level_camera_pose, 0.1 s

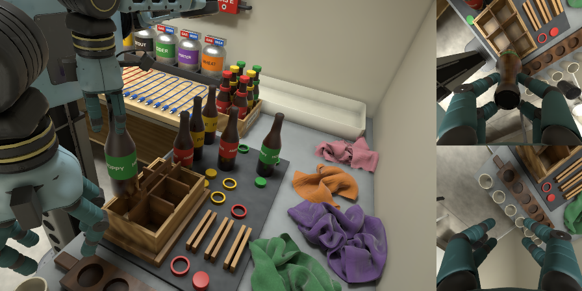R -157 298 189, 0 100 0, 90 0 43, 43, tips 19 -29 131, 19 30 131, -19 30 131, -19 -29 131. L -177 284 425, -1 100 1, 48 2 -88, 22, tips 19 18 130, 19 -21 131, -19 -5 126, -19 5 126. Base. Camera 608, 6 59 81, 99 -11 0
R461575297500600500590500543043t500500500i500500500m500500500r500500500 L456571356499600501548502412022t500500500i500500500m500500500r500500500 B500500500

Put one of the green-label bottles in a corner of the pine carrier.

Rm500499500r500499500 L456585356499600501548501412008t500481492i500531485m500514493r500486493
